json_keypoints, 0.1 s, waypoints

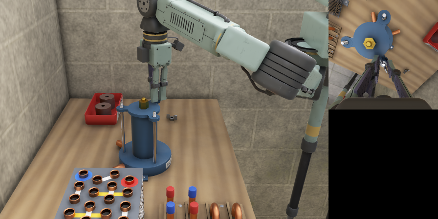R 647 80 188, 0 0 -100, 56 -83 0, 20. Base. Camera 564 933 568, 6 -89 -45, -100 -7 0
{"arm": {"points": [647.3, 79.0, 307.9, 636.1, 96.0, 188.0, 658.3, 63.2, 187.8]}, "base": [0.0, 0.0, 0.000]}

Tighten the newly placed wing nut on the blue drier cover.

{"arm": {"points": [647.9, 79.6, 307.9, 644.9, 99.2, 187.9, 649.5, 60.0, 187.9]}, "base": [0.1, 0.2, 0.000]}
